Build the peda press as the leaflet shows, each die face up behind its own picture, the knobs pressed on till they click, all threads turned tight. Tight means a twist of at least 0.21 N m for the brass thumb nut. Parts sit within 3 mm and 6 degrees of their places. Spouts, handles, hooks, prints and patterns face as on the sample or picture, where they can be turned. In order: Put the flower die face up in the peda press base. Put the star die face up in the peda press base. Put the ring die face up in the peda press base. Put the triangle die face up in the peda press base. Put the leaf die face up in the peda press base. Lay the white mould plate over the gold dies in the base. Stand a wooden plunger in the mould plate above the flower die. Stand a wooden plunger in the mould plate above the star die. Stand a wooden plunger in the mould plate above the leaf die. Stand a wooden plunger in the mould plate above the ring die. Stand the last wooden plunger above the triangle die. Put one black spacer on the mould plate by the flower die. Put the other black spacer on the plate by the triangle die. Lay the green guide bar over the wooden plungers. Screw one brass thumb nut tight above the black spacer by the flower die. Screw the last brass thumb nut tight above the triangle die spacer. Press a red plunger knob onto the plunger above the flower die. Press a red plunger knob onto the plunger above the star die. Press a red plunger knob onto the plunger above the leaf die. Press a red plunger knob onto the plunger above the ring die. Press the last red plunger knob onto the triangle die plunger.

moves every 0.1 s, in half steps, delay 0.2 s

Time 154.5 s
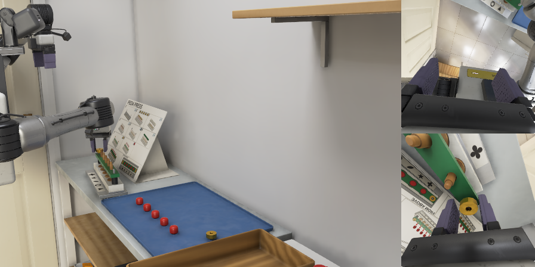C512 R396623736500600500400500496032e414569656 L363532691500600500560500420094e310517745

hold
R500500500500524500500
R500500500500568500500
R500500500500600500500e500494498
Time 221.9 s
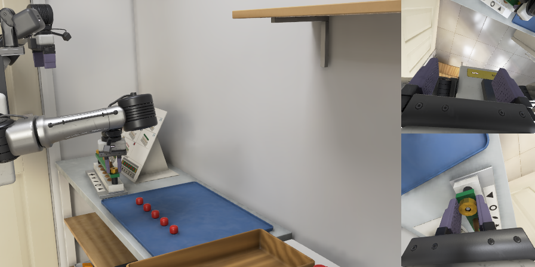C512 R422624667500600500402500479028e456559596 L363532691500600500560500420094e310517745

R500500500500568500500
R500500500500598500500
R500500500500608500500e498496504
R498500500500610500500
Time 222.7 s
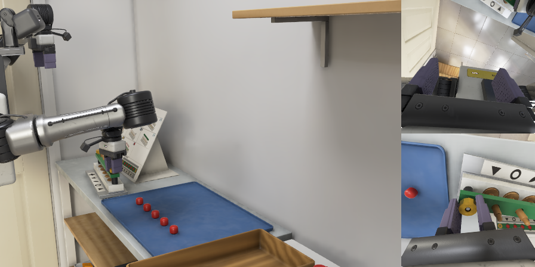C512 R422624667500600500446500584028e456557596 L363532691500600500560500420094e310517745

R498500502500610500500
R498500502500610500500e498490504
R498500502500610500500
R498500502500608500500
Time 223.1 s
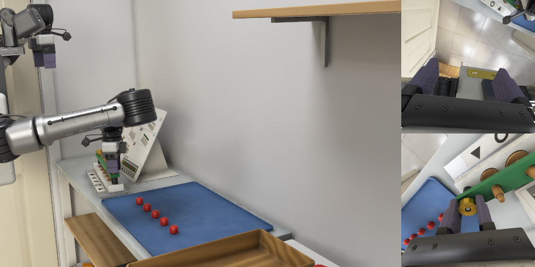C512 R422624667500600500524500597028e456555596 L363532691500600500560500420094e310517745

R498500502500608500500e498490502
R498500502500610500500
R498500504500610500500
R498500504500610500500e498490504
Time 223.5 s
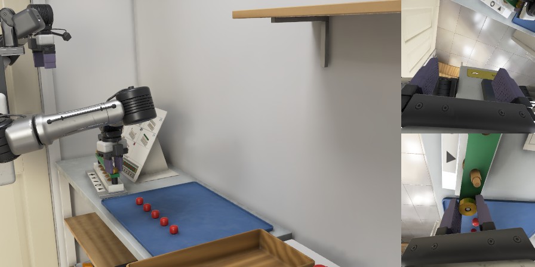C512 R422624667500600500586500551028e455554597 L363532691500600500560500420094e310517745

R498500504502610500500
R500500504502608500500
R500500504502608500500e496488504
R500500504502610500500
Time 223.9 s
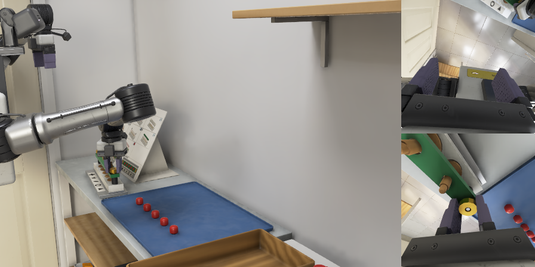C512 R422624667500600500596500474028e455552597 L363532691500600500560500420094e310517745

R500500504500610500500
R500500504500610500500
R500500502500610500500e496488504
R500500502502588500500
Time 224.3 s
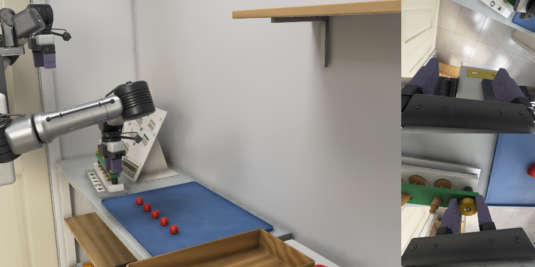C512 R422624667500600500549500413028e454551598 L363532691500600500560500420094e310517745

R500500502500546500500
R500500502500516500500
hold
hold
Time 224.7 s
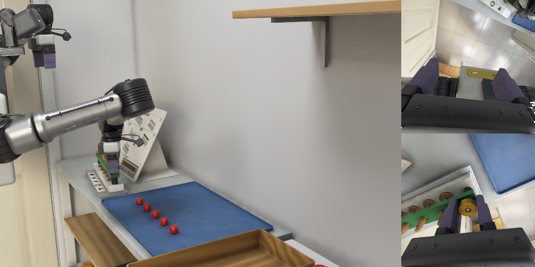C512 R422624667500600500512500401029e454549598 L363532691500600500560500420094e310517745

R500500502500502500512
hold
hold
hold
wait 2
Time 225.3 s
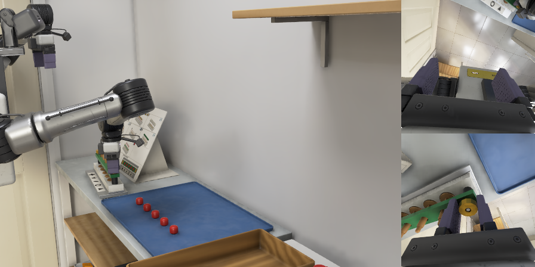C512 R422624667500600500511500401039e454549598 L363532691500600500560500420094e310517745

R500498498
R500492498
R502484496500492500500
R507476492500478500500
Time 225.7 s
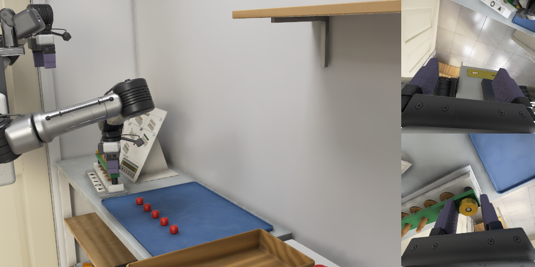C512 R422624667500600500511500401041e454549598 L363532691500600500560500420094e310517745

R517472483500468500500
R528472470500466500500
R537482459500466500500e508494442
R544494449500464500500e509500436
